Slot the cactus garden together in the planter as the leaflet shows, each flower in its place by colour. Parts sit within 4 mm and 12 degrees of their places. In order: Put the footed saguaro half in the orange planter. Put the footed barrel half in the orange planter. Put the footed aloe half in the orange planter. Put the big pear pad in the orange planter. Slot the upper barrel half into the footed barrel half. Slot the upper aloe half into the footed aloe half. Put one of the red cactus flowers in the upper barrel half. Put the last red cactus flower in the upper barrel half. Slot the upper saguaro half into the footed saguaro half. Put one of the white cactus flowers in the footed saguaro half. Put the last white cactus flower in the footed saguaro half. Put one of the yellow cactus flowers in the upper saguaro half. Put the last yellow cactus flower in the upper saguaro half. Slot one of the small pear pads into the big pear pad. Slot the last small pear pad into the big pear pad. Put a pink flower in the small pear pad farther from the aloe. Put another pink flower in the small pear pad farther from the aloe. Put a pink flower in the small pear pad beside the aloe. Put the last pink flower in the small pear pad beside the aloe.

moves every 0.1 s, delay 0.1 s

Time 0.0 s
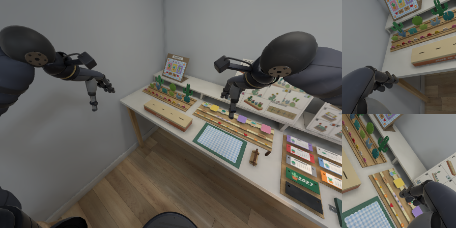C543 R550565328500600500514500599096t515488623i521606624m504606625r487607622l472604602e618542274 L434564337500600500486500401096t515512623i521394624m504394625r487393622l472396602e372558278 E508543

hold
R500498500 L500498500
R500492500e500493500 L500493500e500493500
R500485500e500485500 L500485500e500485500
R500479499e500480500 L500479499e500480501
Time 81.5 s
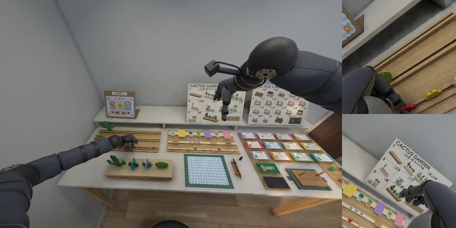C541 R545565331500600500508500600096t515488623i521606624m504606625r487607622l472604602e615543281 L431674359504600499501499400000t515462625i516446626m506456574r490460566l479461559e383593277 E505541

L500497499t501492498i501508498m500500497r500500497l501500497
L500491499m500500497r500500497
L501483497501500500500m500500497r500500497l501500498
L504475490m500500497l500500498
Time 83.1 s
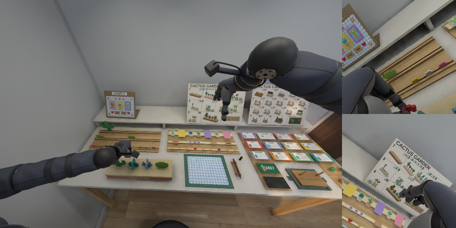C541 R545565331500600500508500600096t515488623i521606624m504606625r487607622l472604602e615543281 L443644326502600506504506400000t515461625i516447626m506455564r490459557l478459552e371582265 E505541

hold
hold
L500504500
L500508500
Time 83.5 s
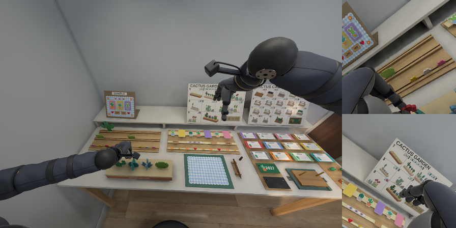C541 R545565331500600500508500600096t515488623i521606624m504606625r487607622l472604602e615543281 L443646326501600505504505400000t515461625i516447626m506455564r490459557l478459552e371583264 E505541

L501510500
L500509500
hold
L500501499
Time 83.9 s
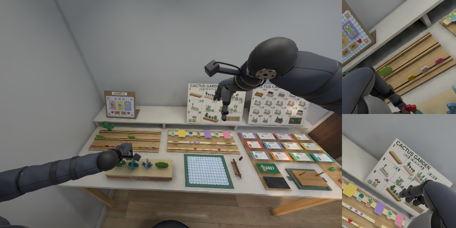C541 R545565331500600500508500600096t515488623i521606624m504606625r487607622l472604602e615543280 L443650326502600505504505400000t515461625i516447626m506455564r490459557l478459552e372585264 E505541

hold
hold
L500504500
L500508500
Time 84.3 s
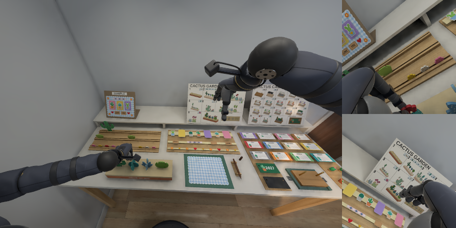C541 R545565331500600500508500600096t515488623i521606624m504606625r487607622l472604602e615543281 L443650326502600505504505400000t515461625i516447626m506455564r490459557l478459552e372585264 E505541

L500508500
L500505500
hold
hold
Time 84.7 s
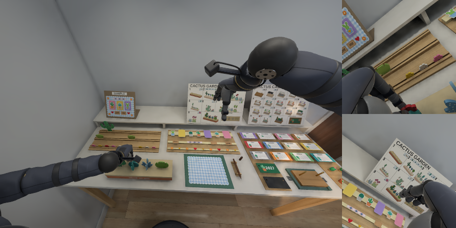C541 R545565331500600500508500600096t515488623i521606624m504606625r487607622l472604602e615543281 L443653326502600505504505400000t515461625i516447626m506455564r490459557l478459552e372586264 E505541

hold
Lt501496499i501504499
Lt499500500i500501500
Lt500502500i500499500
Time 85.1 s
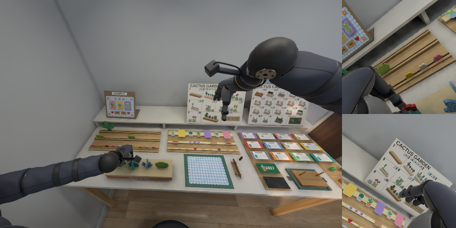C541 R545565331500600500508500600096t515488623i521606624m504606625r487607622l472604602e615543281 L443653326502600505504505400000t515461625i516446626m506455564r490459557l478459552e372586264 E505541

Lt500503500i499497500
Lt500504500i499494501
Lt501507499i499489499m500501503r500500502l500500502
Li499488499m500501506r500502503
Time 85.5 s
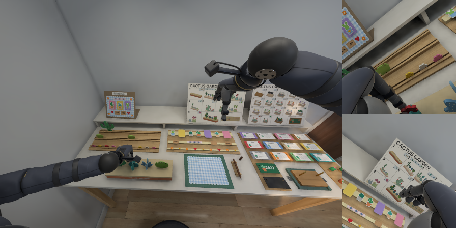C541 R545565331500600500508500600096t515488623i521606624m504606625r487607622l472604602e615543281 L443653326502600505504505400000t515465625i516446626m506455564r490459558l478459552e372586264 E505541

Lt500507500i499494499m500501504r500501506l500502505
Lm500500502
Lt500506501i500501500m500500502r500500504l500500503
L500497500t500506501l501500502
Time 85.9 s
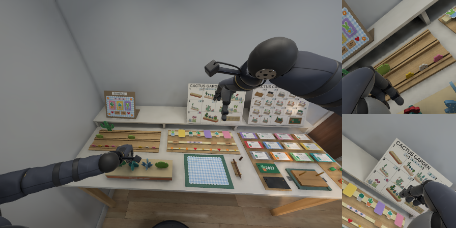C541 R545565331500600500508500600096t515488623i521606624m504606625r487607622l472604602e615543280 L443653326502600505504505400006t515468623i515437626m506456569r490460563l478461557e372586264 E505541

L499491501t500507501m500500502r500500502
L494488508m500500502l501501502
L486490520t500500501m500500502
L477496531499500500500t500495500m500500502r500500501
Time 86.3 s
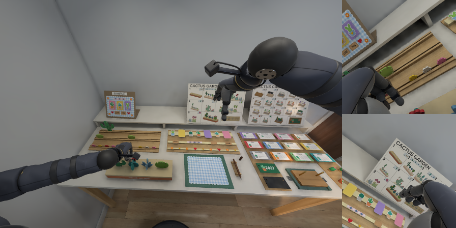C541 R545565331500600500508500600096t515488623i521606624m504606625r487607622l472604602e615543281 L441649329502600505504505400012t515474624i516438625m506457571r490460565l479461559e372584264 E505541

L470501538m500500502e497488504
L464505540499501500500m500500502
L461507538499501500500
L458508533499501499500
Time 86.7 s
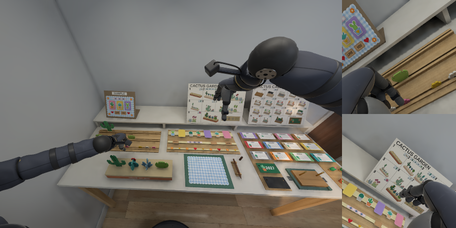C541 R545565331500600500508500600096t515488623i521606624m504606625r487607622l472604602e615543280 L426651347501600503503503400007t515469624i516438625m506457574r490460566l479461560e370579266 E505541

L456510528
L453511523499500500500
L451513518499500500500
L450515514499501499500
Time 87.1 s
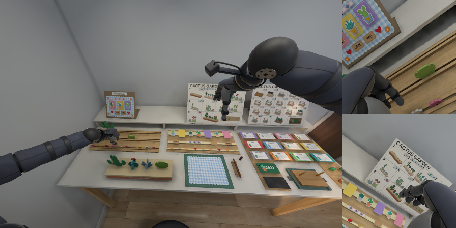C541 R545565331500600500508500600096t515488623i521606624m504606625r487607622l472604602e615543281 L408655357502600501502501400006t515469624i516438625m506457574r490460566l479461560e370578266 E505541

L450516510
L454516507e501498503
L461518504500500500500
L474518502
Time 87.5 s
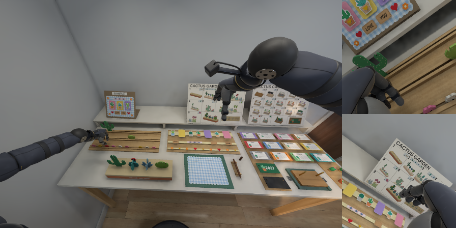C541 R545566331500600500508500600096t515488623i521606624m504606625r487607622l472604602e616543281 L388662361504600500502500400006t515469624i516438625m506457574r490460566l479461560e370577267 E505541

L489518500
L497513500t500499500
L500506500
hold
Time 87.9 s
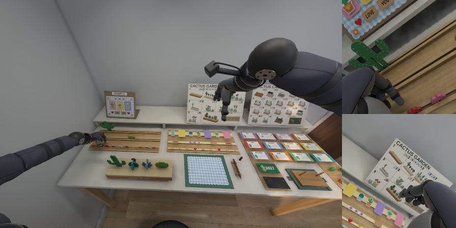C541 R545566331500600500508500600096t515488623i521606624m504606625r487607622l472604602e616543280 L383669361504600500502500400006t515468624i516438625m506457574r490460566l479461560e372580268 E505541

hold
hold
hold
L500506500499501500500
L500512500
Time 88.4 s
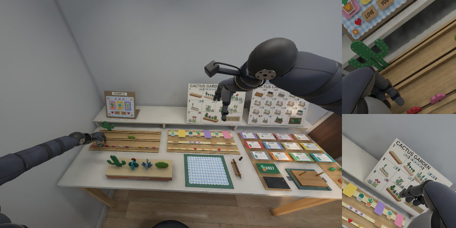C541 R545566331500600500508500600096t515488623i521606624m504606625r487607622l472604602e616543281 L383669361504600500502500400006t515468624i516438625m506457574r490460566l479461560e372580268 E505541

L501513500
L500510500
L500506500
hold
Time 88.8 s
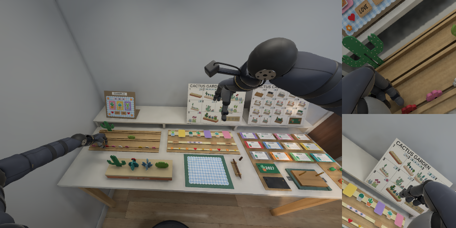C541 R545566331500600500508500600096t515488623i521606624m504606625r487607622l472604602e616543280 L383674361504600499501499400006t515468624i516438625m506457574r490460566l479461560e374583270 E505541

hold
hold
Lt499495500i500504500
hold
Lt500495500i501505500
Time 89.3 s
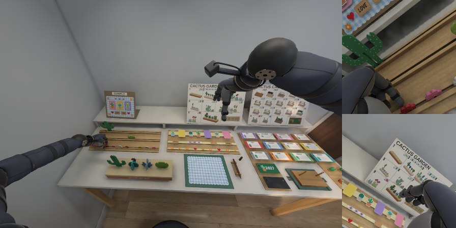C541 R545566331500600500508500600096t515488623i521606624m504606625r487607622l472604602e615543281 L383674361504600499501499400005t515467624i516438625m506457574r490460566l479461560e374583270 E505541

Lt500495500i500505500
Lt500496500i500505500
Lt500496500i500505500
Lt500499499i500502499
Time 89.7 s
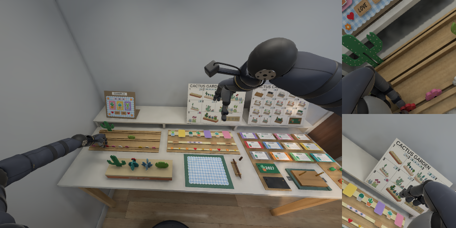C541 R545566331500600500508500600096t515488623i521606624m504606625r487607622l472604602e615543281 L383674361504600499501499400000t515461625i516444626m506457574r490460566l479461560e374583270 E505541

Lt501494498i501506498m500500499r500500499l500500499
Lt501492497i501507497m500500497r500500497l501500497
hold
L500496500m500500497r500500497
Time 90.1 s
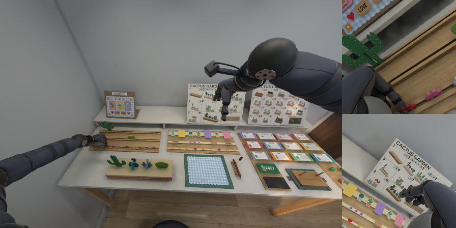C541 R545566331500600500508500600096t515488623i521606624m504606625r487607622l472604602e616543281 L383674361504600499501499400000t515461624i516445626m506457573r490460565l479461559e374583270 E505541

L500490500m500500497r500500497l500500497
L506483499m500500497
L517479496m500500497r500500497
L530477493m500500497r500499497l500499498
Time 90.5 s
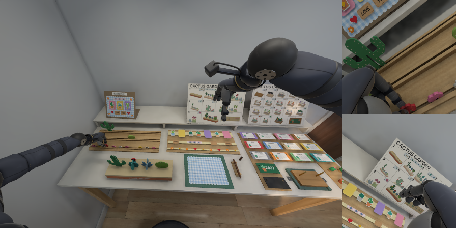C541 R545566331500600500508500600096t515488623i521606624m504606625r487607622l472604602e616543280 L384670361504600499501499400000t515460624i516445625m506457569r490460561l479461555e373581269 E505541

L539477490500499501500
L544478488501499502500m500500497
L545480485
L544481482501499501500m500499498r500499499l500499499
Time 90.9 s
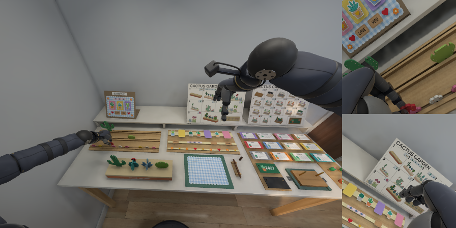C541 R545566331500600500508500600096t515488623i521606624m504606625r487607622l472604602e615543281 L400661357502600500502500400000t515460624i516445625m506456566r490460559l479460553e370578266 E505541

L543481479
L542482475500499501500e498497499
L540482472501499501500
L538483469501500501500
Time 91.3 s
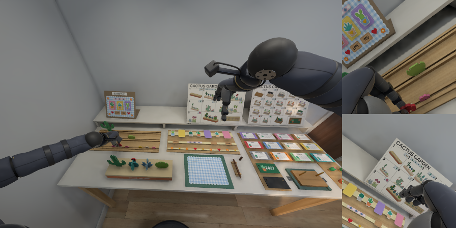C541 R545566331500600500508500600096t515488623i521606624m504606625r487607622l472604602e615543281 L418652348500600502503502400000t515460624i516445625m506455564r490459558l478459552e369577264 E505541

L536485466500500501500
L533487463500499501500
L531488460500499502500
L527491461
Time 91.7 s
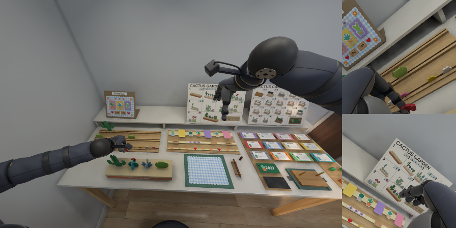C541 R545565331500600500508500600096t515488623i521606624m504606625r487607622l472604602e615543281 L434645333498600504504504400000t515460624i516445625m506455564r490459558l478459552e369578264 E505541

L522496465500500501500
L515503475
L508509487
L503510495
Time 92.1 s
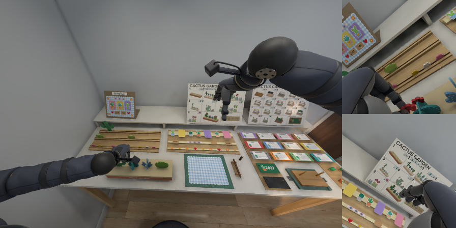C541 R545565331500600500508500600096t515488623i521606624m504606625r487607622l472604602e615543281 L443643319497600504505504400000t515460624i516445625m506455564r490459558l478459552e370582264 E505541

hold
hold
hold
L498504499501501498500
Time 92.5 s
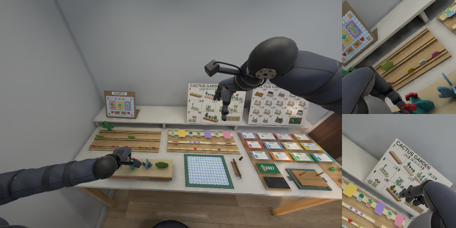C541 R545565331500600500508500600096t515488623i521606624m504606625r487607622l472604602e615543280 L444645317497600504505504400000t515460624i516445625m506455564r490459558l478459552e371584263 E505541

L496508499501501497500
L496508499500501498500
L499505500
L500505500
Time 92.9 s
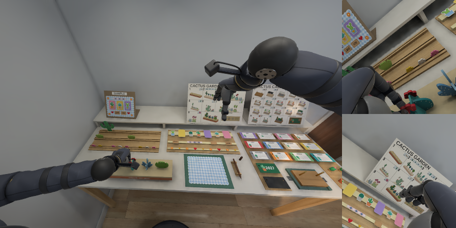C541 R545565331500600500508500600096t515488623i521606624m504606625r487607622l472604602e615543281 L443648317499600505503505400000t515460624i516445625m506455564r490459558l478459552e370583262 E505541

L501506500
hold
L500501499
hold
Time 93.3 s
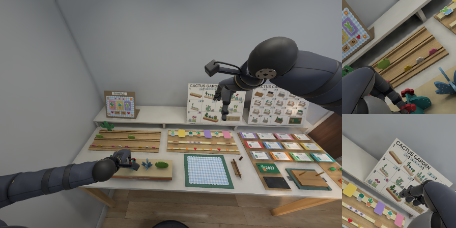C541 R545565331500600500508500600096t515488623i521606624m504606625r487607622l472604602e615543281 L443650317499600504503504400000t515460624i516445625m506455564r490459558l478459552e370584261 E505541

hold
L500504500
L500507500e501500502
L500507500
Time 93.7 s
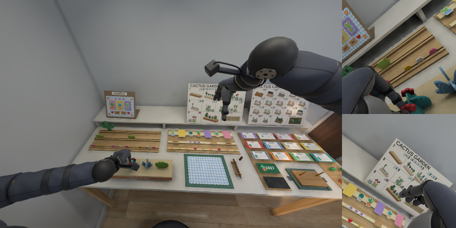C541 R545565331500600500508500600096t515488623i521606624m504606625r487607622l472604602e615543281 L443651317499600504503504400000t515460624i516445625m506455564r490459558l478459552e370584261 E505541

L500505501
hold
hold
hold
